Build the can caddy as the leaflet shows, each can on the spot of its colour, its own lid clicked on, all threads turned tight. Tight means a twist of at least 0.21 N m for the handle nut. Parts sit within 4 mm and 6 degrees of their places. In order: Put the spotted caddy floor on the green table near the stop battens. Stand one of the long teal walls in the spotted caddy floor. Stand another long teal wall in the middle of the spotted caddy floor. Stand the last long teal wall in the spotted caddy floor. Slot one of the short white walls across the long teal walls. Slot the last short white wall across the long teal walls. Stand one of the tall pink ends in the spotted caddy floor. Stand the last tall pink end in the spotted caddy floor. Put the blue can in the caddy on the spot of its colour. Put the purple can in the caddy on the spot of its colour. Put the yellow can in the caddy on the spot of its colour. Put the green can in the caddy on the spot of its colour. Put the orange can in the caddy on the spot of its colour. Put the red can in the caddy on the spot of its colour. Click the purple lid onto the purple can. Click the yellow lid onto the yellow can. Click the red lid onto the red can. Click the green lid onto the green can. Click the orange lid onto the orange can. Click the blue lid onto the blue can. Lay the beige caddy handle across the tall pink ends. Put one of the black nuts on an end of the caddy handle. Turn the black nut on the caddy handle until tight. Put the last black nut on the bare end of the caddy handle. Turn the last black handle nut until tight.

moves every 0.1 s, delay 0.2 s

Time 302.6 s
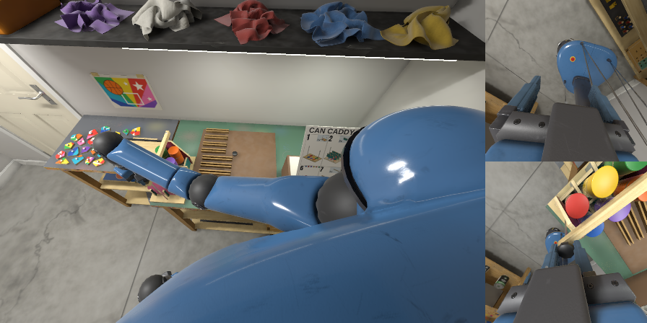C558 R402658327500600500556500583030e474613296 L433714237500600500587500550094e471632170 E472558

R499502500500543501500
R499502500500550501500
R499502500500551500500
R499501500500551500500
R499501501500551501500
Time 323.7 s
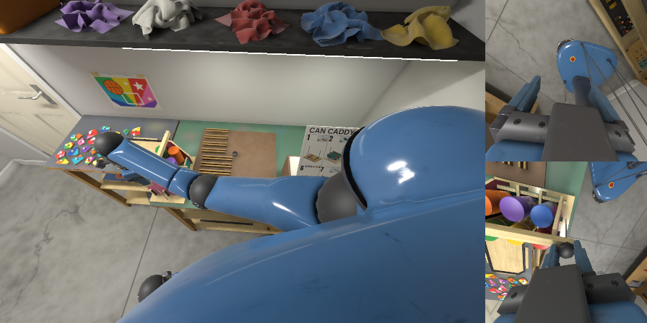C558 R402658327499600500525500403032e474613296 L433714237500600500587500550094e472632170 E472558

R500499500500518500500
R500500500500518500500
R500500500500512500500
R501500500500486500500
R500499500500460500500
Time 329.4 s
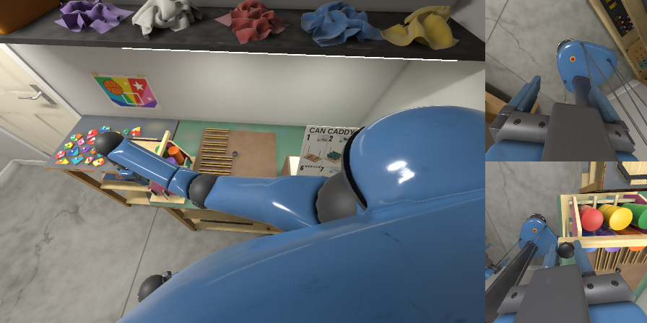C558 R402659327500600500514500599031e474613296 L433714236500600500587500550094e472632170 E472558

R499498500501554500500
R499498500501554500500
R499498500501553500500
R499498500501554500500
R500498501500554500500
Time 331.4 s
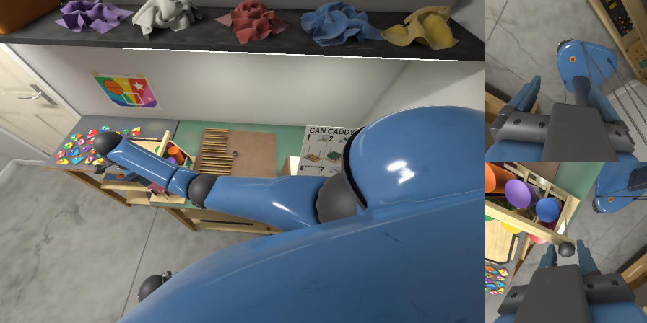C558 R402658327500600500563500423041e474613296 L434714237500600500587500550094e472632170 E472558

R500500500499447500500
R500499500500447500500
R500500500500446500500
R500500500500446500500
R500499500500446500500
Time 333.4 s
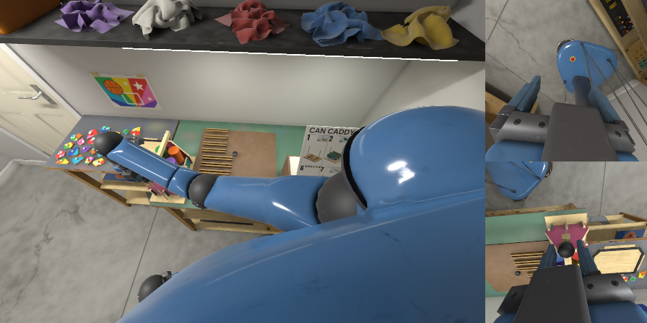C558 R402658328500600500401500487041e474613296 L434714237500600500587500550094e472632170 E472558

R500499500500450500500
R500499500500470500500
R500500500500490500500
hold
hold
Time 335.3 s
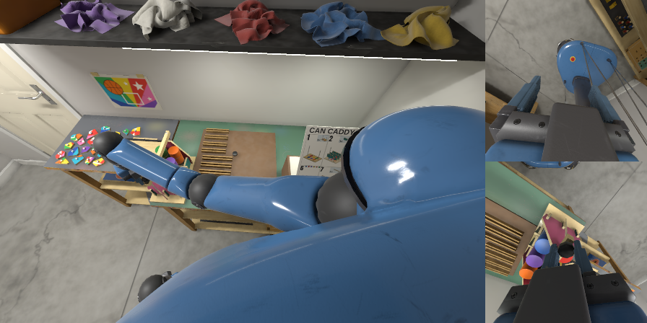C558 R402658328500600500416500445031e474613296 L433714237500600500587500550094e472632170 E472558

R500501500500526500500
R500501500500520500500
R500501500500518500500
R500501500500518500500
R500500500500499500500
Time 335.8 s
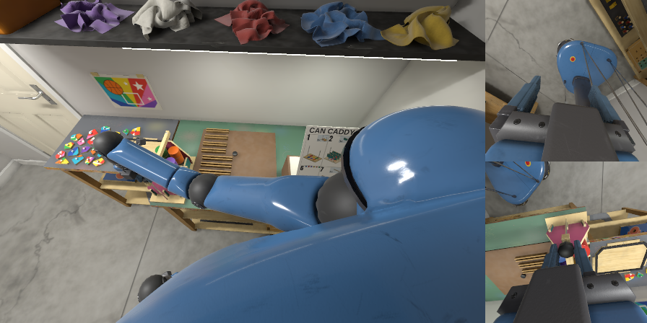C558 R402658328500600500401500512031e474613296 L433714237500600500587500550094e472632170 E472558

hold
hold
hold
hold
R500500500500506500490
R500500500500513500500
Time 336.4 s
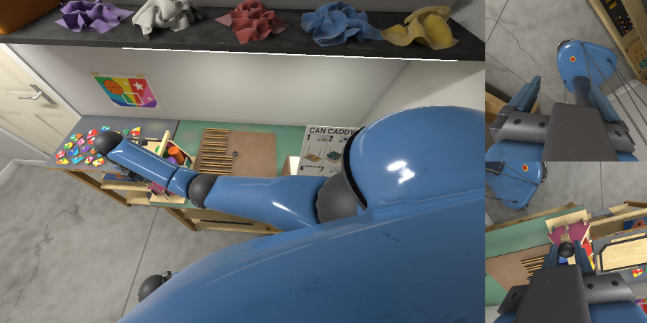C558 R402658328500600500401500515031e474613296 L433714237500600500587500550094e472632170 E472558

R500500500500517500500
R500500500500517500500
R500500500500511500500
R500500500500505500500
hold
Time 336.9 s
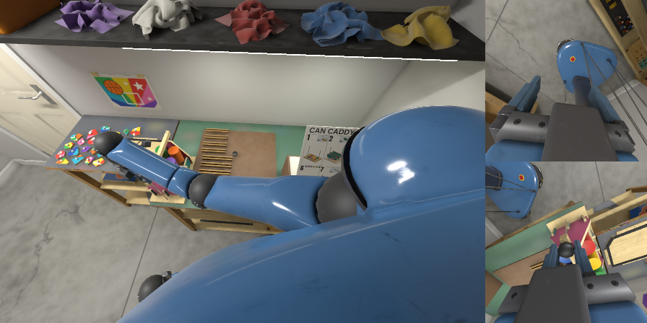C558 R402658328500600500407500536030e474613296 L433714237500600500587500550094e472632170 E472558

hold
R500500500500501500510
hold
hold
hold
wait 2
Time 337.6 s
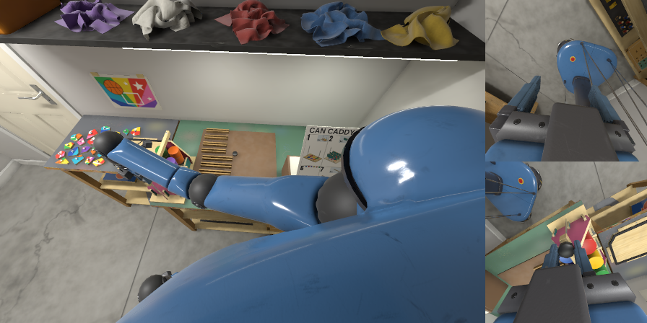C558 R402658328500600499408500539034e474613296 L433714237500600500587500550094e472632170 E472558

R500495500
R500487500
R503485504500501500500
R509489511
R518498520500502500500
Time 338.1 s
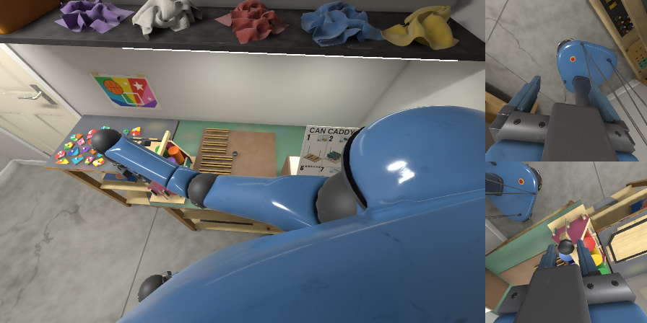C558 R402655328500600500408500539040e474612296 L434714237500600500587500550094e472632170 E472558

R525507528500503500500
R531513532500503500508
R534516532500503500500
R535518531500503500500
R536519529500503500500
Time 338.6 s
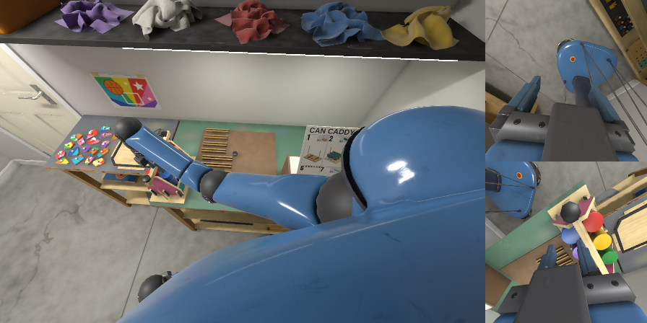C558 R417658343500600500410500544040e483619302 L433714236500600500587500550094e472632170 E472558

R538519527500504499500
R539519526500504499500
R540519524501503500500
R542519522501503500500
R543519519500504500500
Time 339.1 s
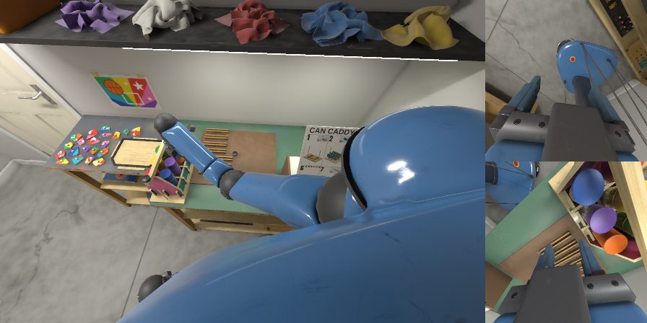C558 R436668357500600499413501550048e493625306 L434714237500600500587500550094e472632170 E472558

R543519517500504500500
R544519515500504500500
R545519513500504500500
R546518510500504499500
R546518508500504499500
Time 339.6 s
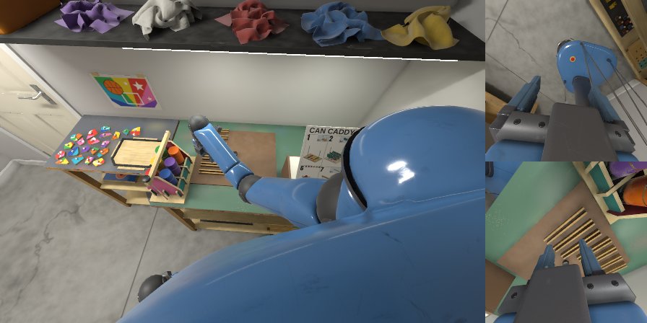C558 R460679367499600499417500556048e508634306 L433714237500600500587500550094e472632170 E472558

R544517505501503500500
R541515502501503500500
R533512501500503500500
R523508500
R513505500500501499500
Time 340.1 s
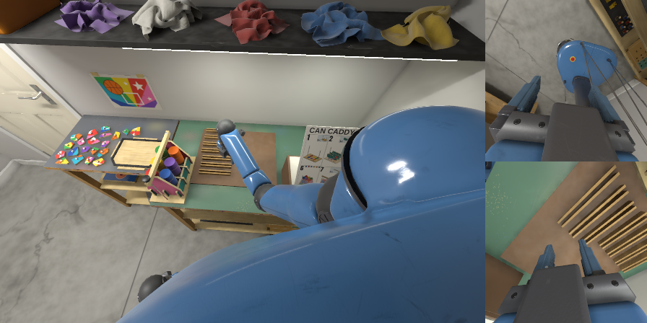C558 R484688370499600500421500562048e521641301 L433714237500600500587500550094e472632170 E472558

R505502500
hold
hold
hold
B503503504
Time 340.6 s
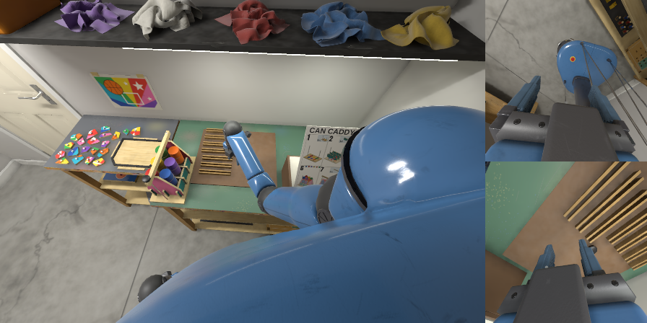C558 R490690369500600500422500562048e525642299 L434714237500600500587500550094e472632170 E472558

B510510516
B518520531
B524527540
B524527539
B518520530
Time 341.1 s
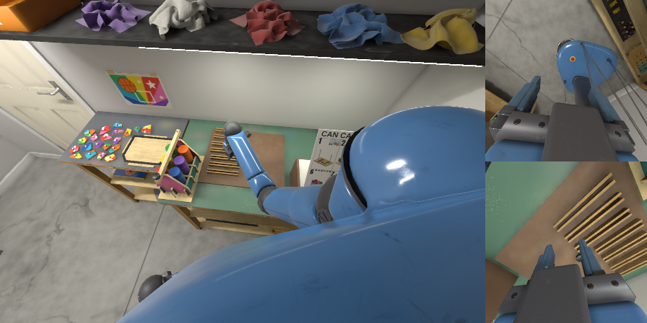C558 R488690370499600500422499563048e525642298 L432713237499600500586501550094e470632171 E472558

B509510515
hold
hold
hold
hold
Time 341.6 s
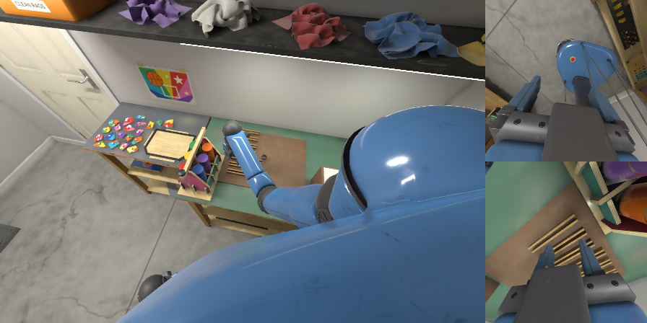C558 R490690370500600500422500562048e525642299 L434714237500600500587500550094e472632171 E472558

hold
hold
hold
hold
hold
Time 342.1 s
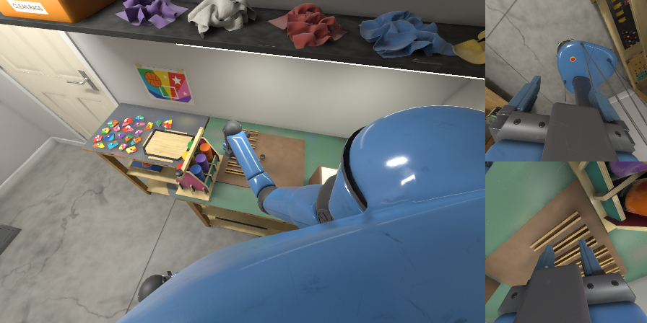C558 R490690369501600500422501562048e527642298 L435714236500600500587500550094e474632170 E472558

R510503503 B500500500
R516507508500501500500
R523512514500502500500
R530516518500503500500
R537518520500505500500
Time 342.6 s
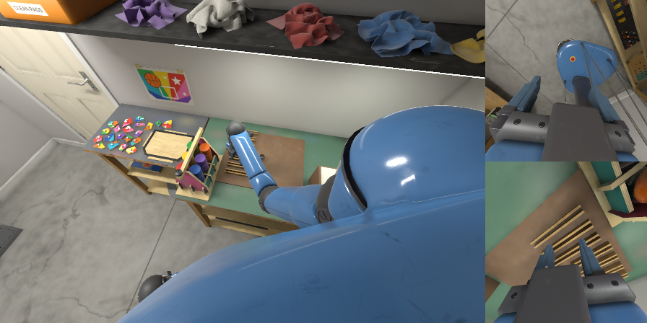C558 R496693373500600500423500564048e527642300 L433714237500600500587500550094e472632170 E472558

R542519520500506500500
R544519521501506500500
R542518521501505500500
R537517519500504500500
R532515517500504500500
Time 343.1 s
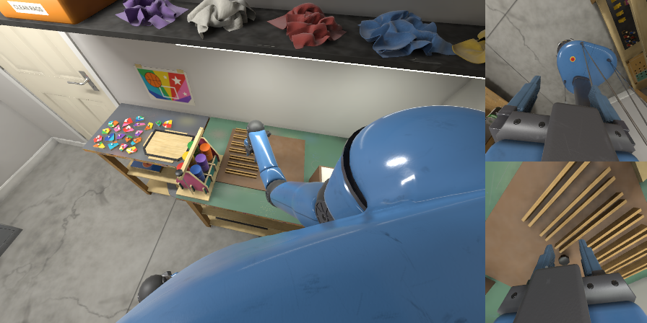C558 R516703383499600500429500571048e532641304 L433714237500600500587500550094e471632170 E472558

R524511514
R516507509
R508503504
R503500501
hold
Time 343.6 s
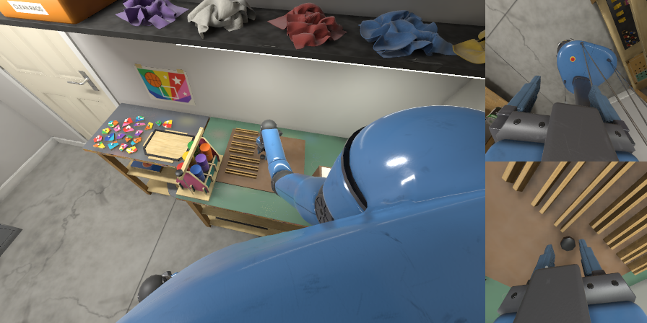C558 R531709390499600499432500574048e537637312 L433714236500600500587500550094e472632170 E472558

hold
hold
hold
R498506501501499499500
R496512501501497499500
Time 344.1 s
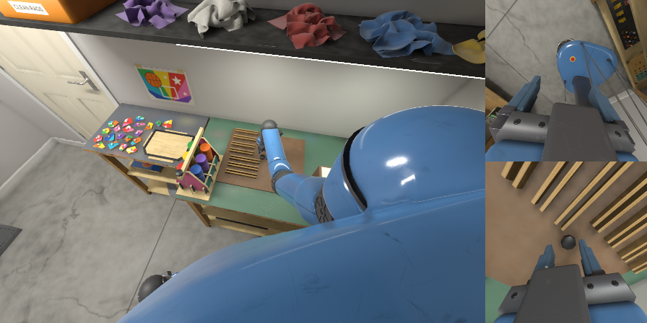C558 R531709390499600500432500574048e537637312 L434714237500600500587500550094e472632170 E472558

R497514501
R499514501500499500500
R499509500
hold
hold
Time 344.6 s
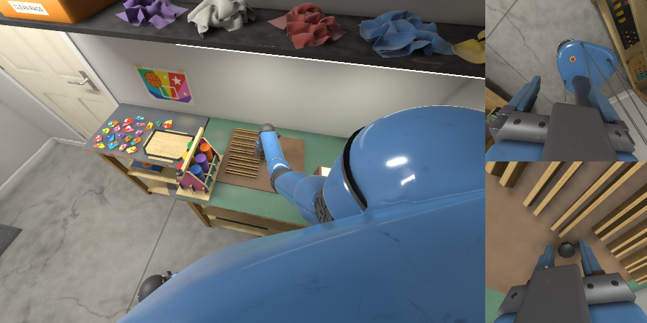C558 R530716391500600500430500572048e537636314 L433714237500600500587500550094e472632170 E472558

R501500500500500500460
R500500500500500500460
R500499500500500500460
hold
R500500500500500500466
hold
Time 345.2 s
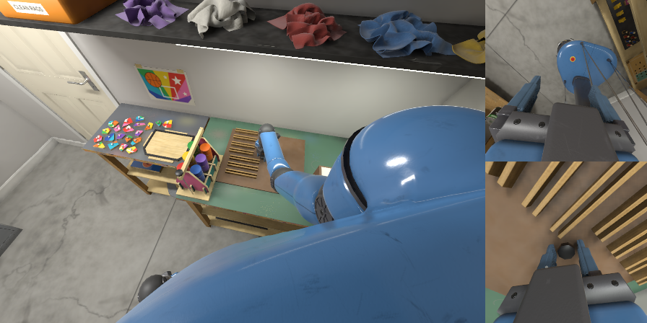C558 R530716391500600500430500571031e536636314 L433714237500600500587500550094e472632170 E472558

hold
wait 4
R499491500
R497481500
R488472500500498500500
R477466500500497500500
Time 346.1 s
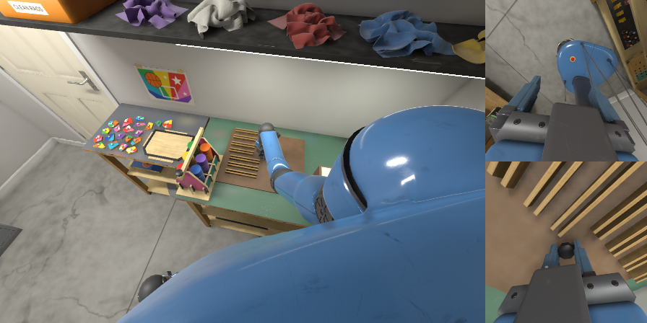C558 R529713391500600500430500571030e536636313 L433714236500600500587500550094e472632170 E472558

R467465502500495500500
R460466503500492500500
R458468503499490500500
R458469503499490500500
R457468503500490500500
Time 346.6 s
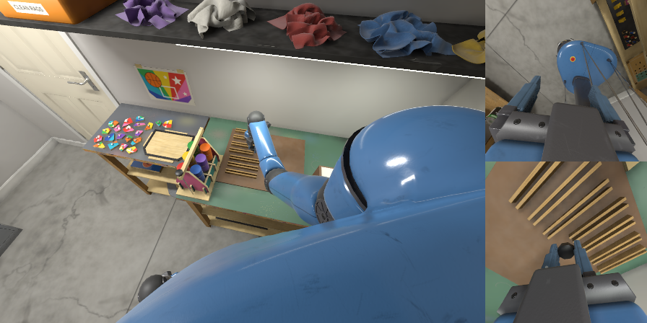C558 R513695392501600501423500564030e531636313 L433714237500600500587500550094e472632170 E472558

R457468502500490501500
R458469502500490501500
R458469502500490500500
R458468502499490500500
R458468503499491500500
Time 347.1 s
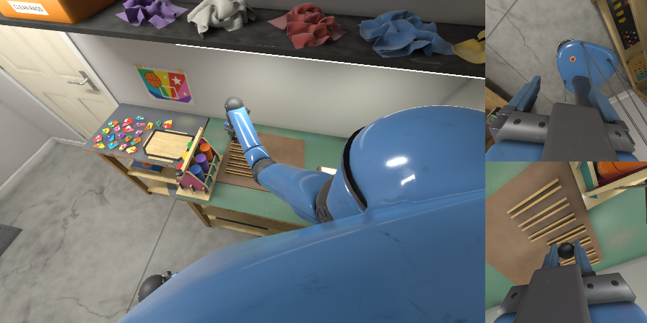C558 R489677394500600501412500547030e520630319 L433714237500600500587500550094e472632170 E472558

R458469503500491500500
R458469503500490500500
R458469502500490501500
R458470502500492501500
R461477502500494500500
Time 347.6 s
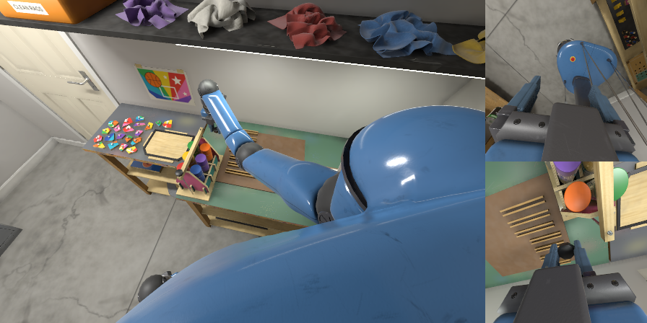C558 R465660395501600500405500530030e506617327 L433714236500600500587500550094e472632170 E472558

R467486502500496500500
R478499502
R489508501
R497507501
hold
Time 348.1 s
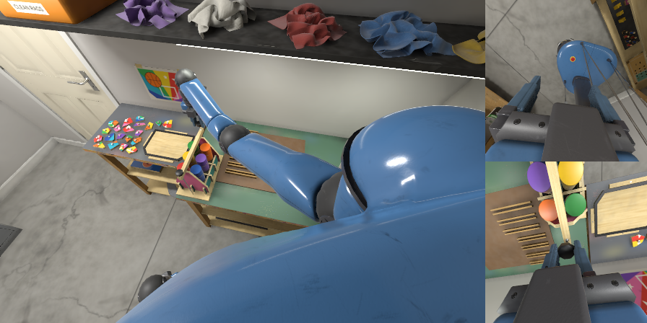C558 R448653397501600500402501522030e495601332 L434714237500600500587500550094e472632170 E472558

R500500500
hold
hold
R501503500
R502507500
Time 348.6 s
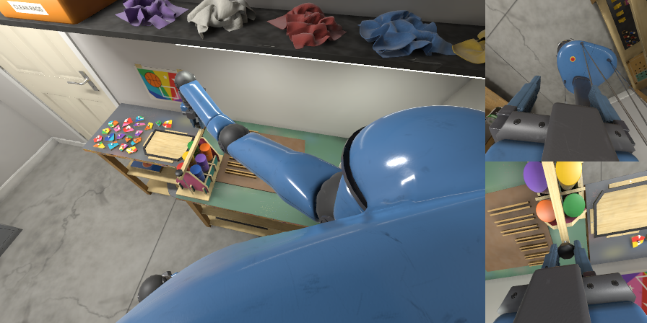C558 R447654397500600500402500522030e494601332 L433714237500600500587500550094e472632170 E472558

R502508500
R501506500
R501505500
R500505499
hold
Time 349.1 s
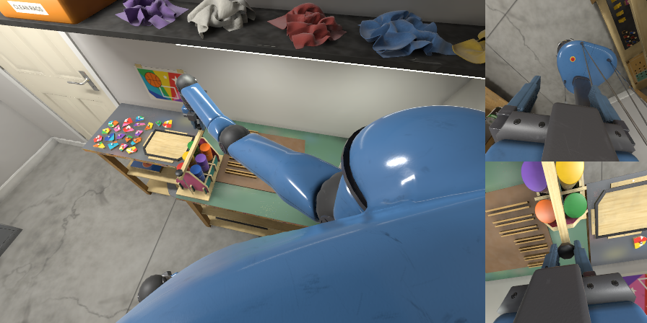C558 R448657397500600500402500522030e494602332 L433714236500600500587500550094e472632170 E472558

R500502500500499500500
hold
hold
R500502500500522500500
R500502500500545500500
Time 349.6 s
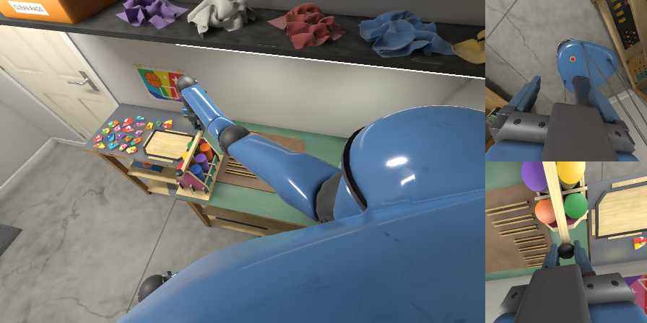C558 R448658397500600500402500521030e494602332 L433714237500600500587500550094e472632171 E472558

R500502500500552500500
R500502500501552500500
R500502500501552500500
R500502500500552500500
R500502500501552500500
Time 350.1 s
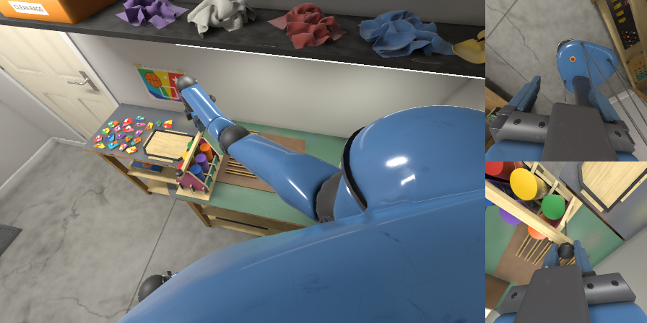C558 R448658397500600500450500586030e494602332 L433714237500600500587500550094e472632170 E472558

R500502500501552500500
R499501500501553500500
R500501500501553500500
R500501500501552500500
R500501500501552500500
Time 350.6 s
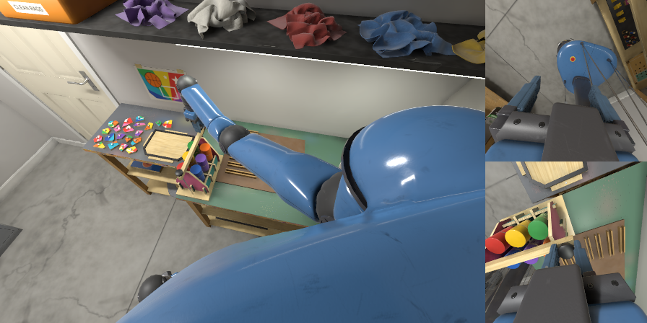C558 R448658397500600500546500589030e494602332 L433714237500600500587500550094e472632170 E472558

R500501500501552500500
R500501500501552500500
R500501500501552499500
R500501500501551499500
R500501500501551499500
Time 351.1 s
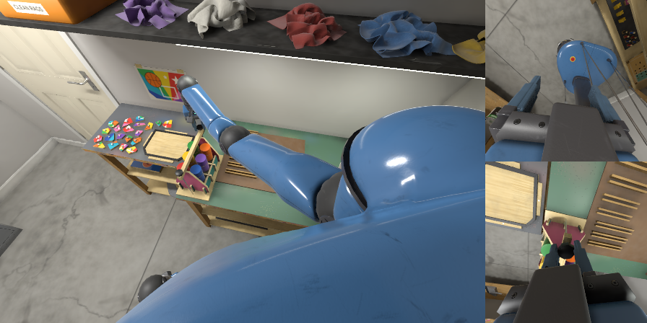C558 R448658397500600500600500500030e494602332 L433714237500600500587500550094e472632170 E472558

R500501500500552499500
R500501500500552500500
R500501500500552499500
R500501500500552499500
R500501500500552500500
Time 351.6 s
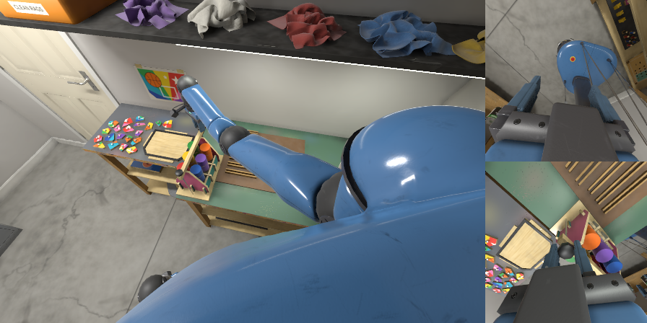C558 R448658397500600500562500422030e494602332 L433714237500600500587500550094e472632170 E472558

R500501500500551500500
R500501500500551500510
R500501500500552500500
R500501500500545500500
R500501500500507500500
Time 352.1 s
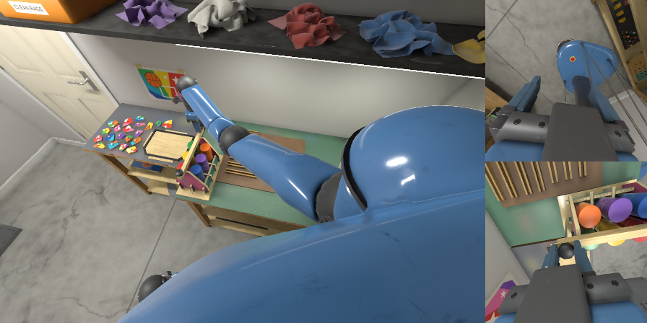C558 R448658397500600500459500409030e494602332 L433714237500600500587500550094e472632170 E472558

R500501500500467500500
R500500500500450500500
R500499500500447500500
R500499500500446500500
R500499500500446500500
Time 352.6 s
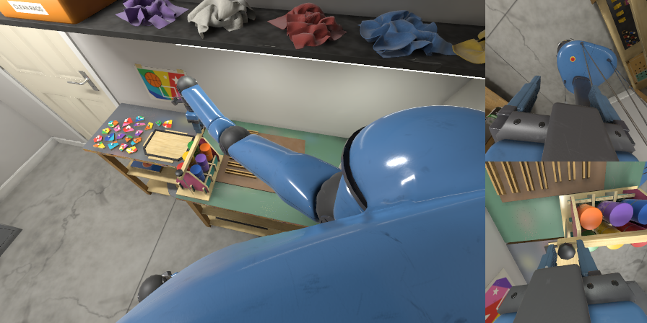C558 R448659397500600500496500400040e494602331 L434714236500600500587500550094e472632170 E472558

R500499500500447499500
R500500500500447499500
R500500500499447500500
R500500500499447500500
R500500500500447500500
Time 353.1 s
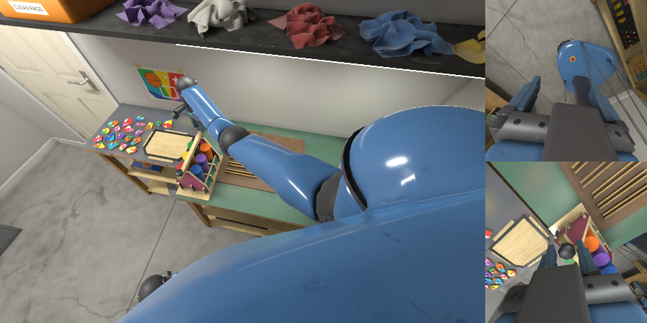C558 R448659397500600501584500445040e494602331 L433714237500600500587500550094e472632170 E472558

R500500499500446500500
R500499499500447500500
R500499500500447500500
R500500500500447499500
R500500500500447499500
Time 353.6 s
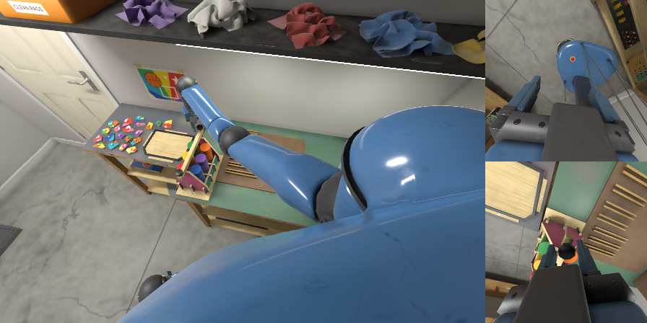C558 R448658397500600501585500552040e494602331 L433714237500600500587500550094e472632170 E472558

R500500500499446500500
R501500500499446500500
R501499500500447500500
R500499500500447500500
R500500500500447500500
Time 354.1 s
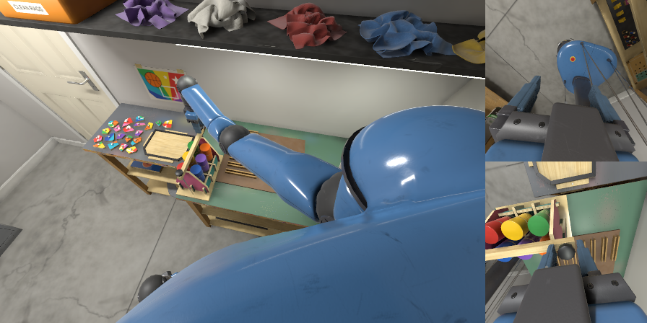C558 R448659397500600500509500600040e494602332 L434714236500600500587500550094e472632170 E472558

R500500500500447500500
R500500500500447500500
R500500500500447500500
R500500500500446500500
R500499499500446500486
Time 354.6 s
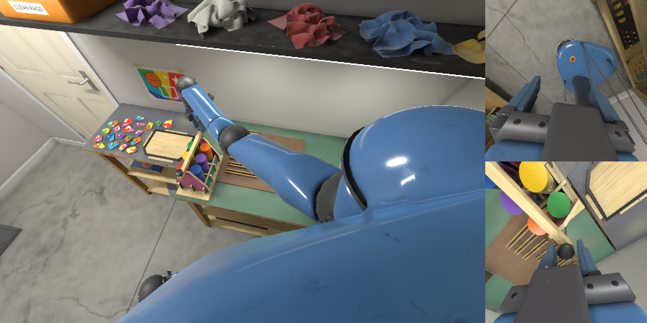C558 R448659397500600500420500560040e494602332 L434714237500600500587500550094e472632170 E472558

R500499499500447500500
R500500500500451500500
R500500500500469500500
hold
hold
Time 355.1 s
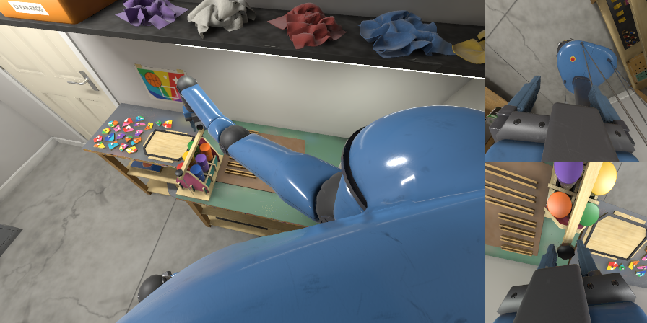C558 R448659397500600500405500469036e494602332 L433714237500600500587500550094e472632170 E472558

hold
R500500500500500500494
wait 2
R500500500500523500500
R500500500500546500500
R500500500500552500500
R500500500500553500500
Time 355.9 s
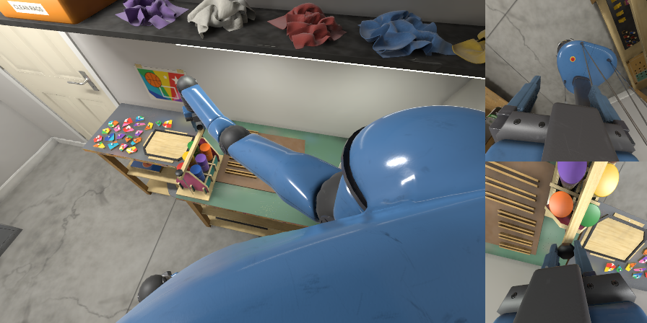C558 R448658397500600500402500479031e494602332 L433714237500600500587500550094e472632170 E472558

R500500500501553500500
R500500500501553500500
R499500500500554500500
R499500500500554500500
R499500500501553500500
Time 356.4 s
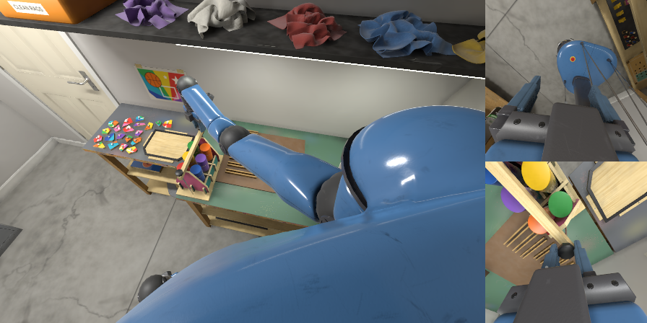C558 R448659397500600500431500572031e494602332 L433714237500600500587500550094e472632170 E472558

R499500500501553500500
R499500500501554500500
R499500500501554500500
R499499500501553500500
R499499501501553500500
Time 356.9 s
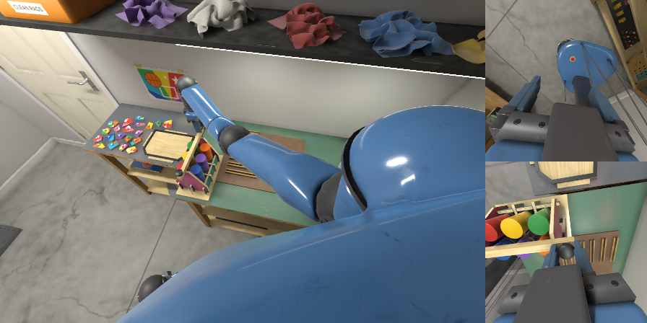C558 R448659397501600500527500596031e494602332 L433714236500600500587500550094e472632170 E472558

R500499501501553500500
R500499501501553500500
R500499501501553500500
R499499501501554499500
R500499501501554499500
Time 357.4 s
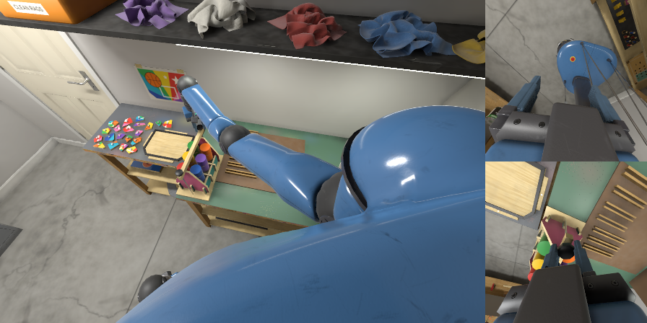C558 R448659397500600499598500517031e494602332 L433714237500600500587500550094e472632170 E472558

R500499501501553500500
R500499501501553500500
R500499500501554499500
R500499500501553500500
R500499500500553500500
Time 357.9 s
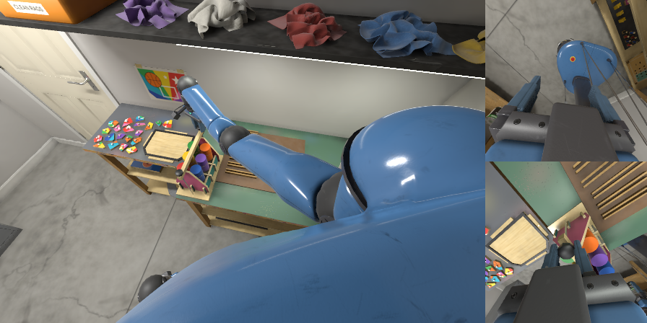C558 R448659397500600500573500432031e495602332 L434714237500600500587500550094e472632170 E472558

R500499500500554500500
R500499500501553500510
R500499500501553500500
R500499500501546500500
R500500500500508500500
